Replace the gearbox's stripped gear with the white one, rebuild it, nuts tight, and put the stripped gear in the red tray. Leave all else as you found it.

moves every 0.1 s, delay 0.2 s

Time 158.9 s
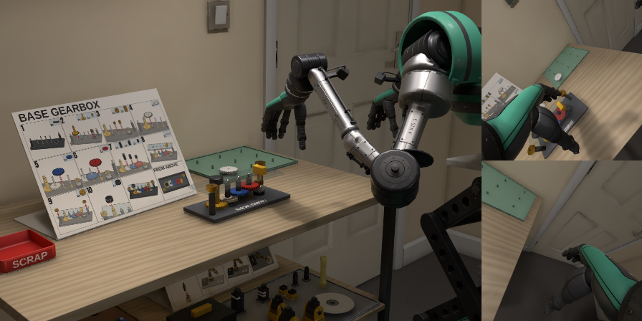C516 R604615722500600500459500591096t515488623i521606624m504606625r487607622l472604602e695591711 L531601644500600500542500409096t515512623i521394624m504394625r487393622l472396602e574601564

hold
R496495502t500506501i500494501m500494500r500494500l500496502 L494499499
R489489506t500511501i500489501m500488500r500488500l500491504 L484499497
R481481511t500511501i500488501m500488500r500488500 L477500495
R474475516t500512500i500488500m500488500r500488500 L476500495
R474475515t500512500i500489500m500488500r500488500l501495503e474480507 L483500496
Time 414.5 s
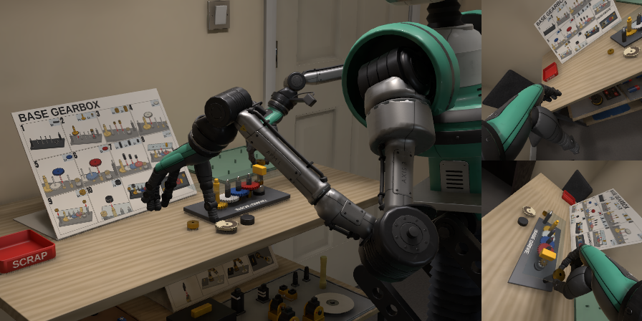C516 R513622672497600501412498453010t516530624i516565625m507545563r490543556l478542551e616559690 L475601525500600500580500440096t515512623i521394624m504394625r487393622l472396602e556600480

hold
R500500499500503500500
R500500499499516500500
R500500500499530500500
R500500499499538500500e509506501
R500500499499542500500e507523497
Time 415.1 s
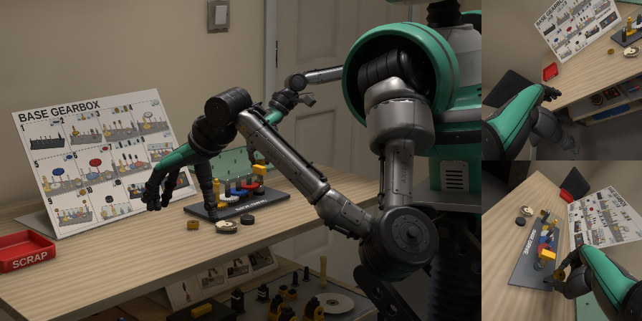C516 R513622672498600501406498467010t516530624i516566625m507545563r490543556l478542551e618557691 L475601525500600500580500440096t515512623i521394624m504394625r487393622l472396602e556600480

R499500500499543501500
R499499501499530501500e498516496
R499499501500513501500t502515496i502485496
Rt500506499i500494499
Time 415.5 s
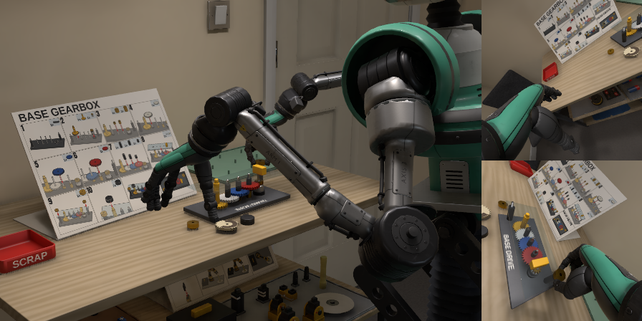C516 R513622671497600501403497522010t515530624i516565625m507545563r490543556l478542551e619564690 L475601525500600500580500440096t515512623i521394624m504394625r487393622l472396602e556600480

Rt499500500i500501500
Rt500500499i500502500
Rt500499500i500503500
R500500500t500499500i500503500
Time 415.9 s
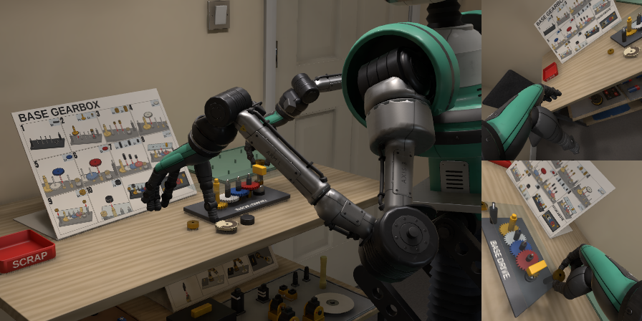C516 R513622671497600501404497528013t515528625i516566625m507545563r490543556l478542551e619565689 L475601525500600500580500440096t515512623i521394624m504394625r487393622l472396602e556600480

Rt500495500i500505500m500500501r500500501l500500501
Rt500493500m500499505r500498504l500498504
Ri499503500m500498507r500499503l500499503
Ri499502500m500498508r500498506l501498505
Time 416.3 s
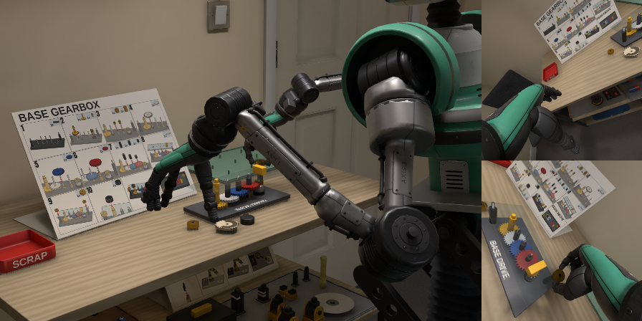C516 R513622672497600501404497528018t515525624i516570625m507545563r490543556l478542551e619565689 L475601525500600500580500440096t515512623i521394624m504394625r487393622l472396602e556600480

R501500499m500500506l500500503
R507499497500500498500m500501504r500500504
R513498496499500497500r500500502l500500502
R514497501r500500502
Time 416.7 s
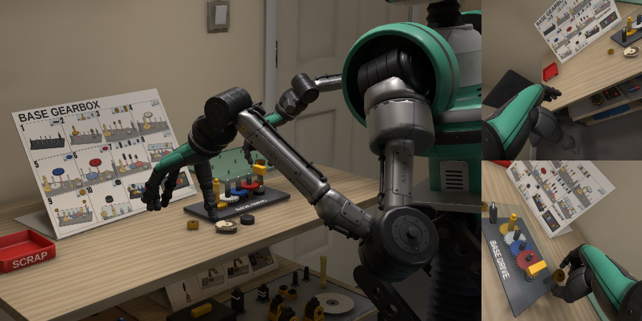C516 R513622671497600501404497527023t515520624i515573625m507543572r490540563l478540556e620565689 L475601525500600500580500440096t515512623i521394624m504394625r487393622l472396602e556600480

R512499508m500500501r500500502
R514500509i501493500r500500502l501500501
R518500503i501490499
R518500494t500501500i501489499
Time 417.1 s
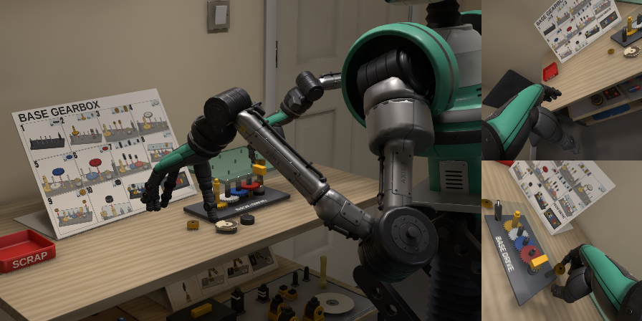C516 R518621672499600500404499527027t515520624i514581626m507544574r490541565l478540558e624564690 L475601525501600500580500440096t515512623i521394624m504394625r487393622l472396602e556600480

R514501487i502487499l500499501
R506500481i502489499
R498500480
R491500485i500502500
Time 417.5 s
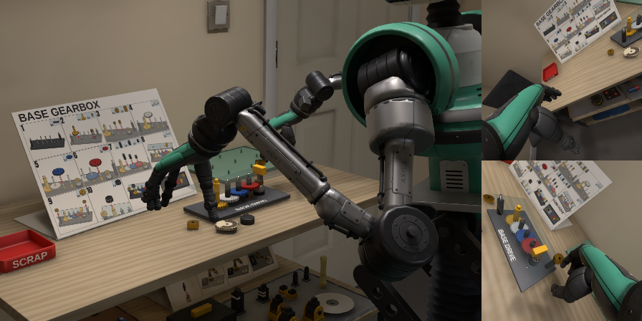C516 R525621670499600500404499528022t515520624i515570625m507544574r490541566l479539559e628564690 L475601525500600500580500440096t515512623i521394624m504394625r487393622l472396602e556600480

R486501491i499505501
R484500499i499505501
R484499505e486498499
R489499512i500502500
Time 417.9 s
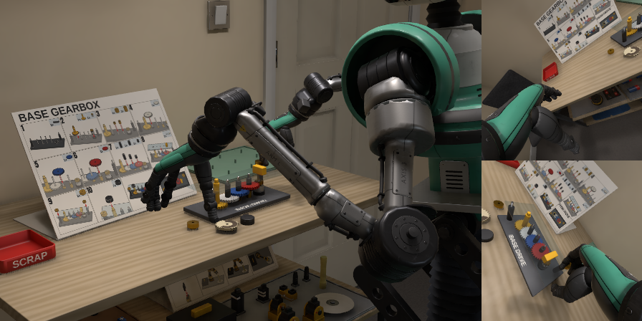C516 R519621665500600500404500527022t515521624i515572625m507544574r490541566l478539560e622566690 L475601525500600500580500440096t515512623i521394624m504394625r487393622l472396602e556600480

R494500517
R502500520i499505500
R509500520i498503500
R516501514i498498500
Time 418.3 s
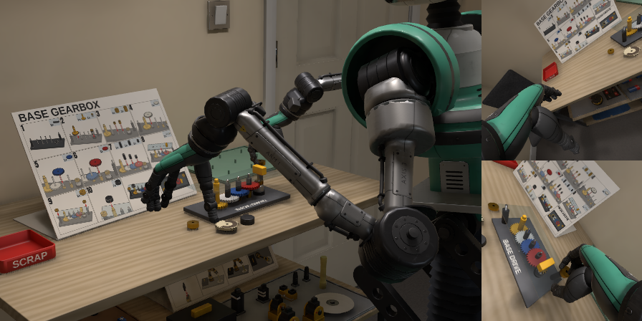C516 R516621669500600500404500527025t515521624i516577626m507544574r490541566l478539560e621565690 L475601525501600501580500440096t515512623i521394624m504394625r487393622l472396602e556600480

R520501504i498494500
R519500495i500491499
R514500487i501489499
R506500482i502489499
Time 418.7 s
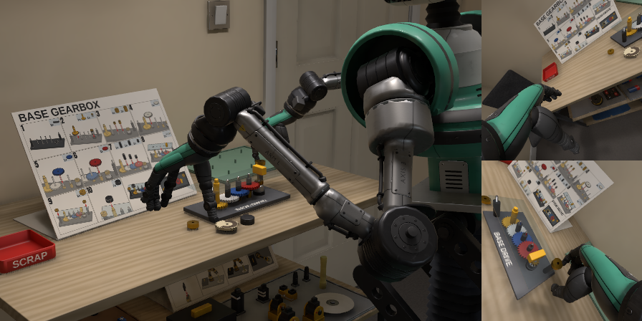C516 R523621673499600500404499528026t515521624i513580626m507544574r490541566l478539560e628564691 L475601525500600500580500440096t515512623i521394624m504394625r487393622l472396602e555600480

R499500479i502493499
R491500483
R487500490i500502500
R484500498i500504501
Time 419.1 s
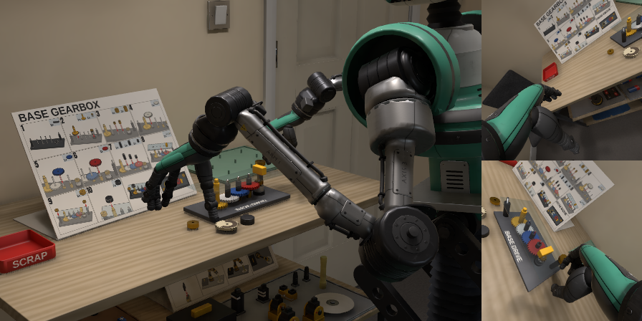C516 R523621666500600500404500528021t515521624i515569624m507544574r490541566l478539560e626565690 L475601525500600500580500440096t515512623i521394624m504394625r487393622l472396602e556600480

R485500505e487497499
R489500512e492496500
R494500517i499503501
R502500519
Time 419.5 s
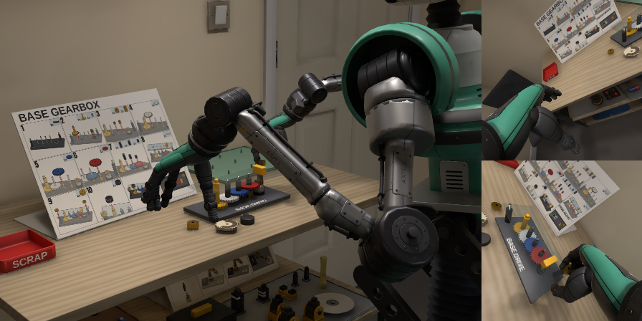C516 R517622666500600500404500527022t515521624i516571625m507544574r490541566l478539560e620565690 L475601525500600500580500440096t515512623i521394624m504394625r487393622l472396602e556600480

R510500520i497502500
R516501513
R519501504i499493499
R518500494i500491499
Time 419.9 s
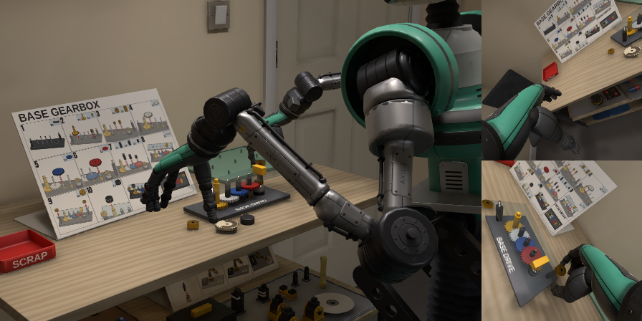C516 R519622673500600500404500527026t515521624i514581626m507544574r490541566l478539560e624564690 L475601525501600500580500440096t515512623i521394624m504394625r487393622l472396602e555600480

R514500487i502490499
R507499482i502490499
R499500479
R491500483
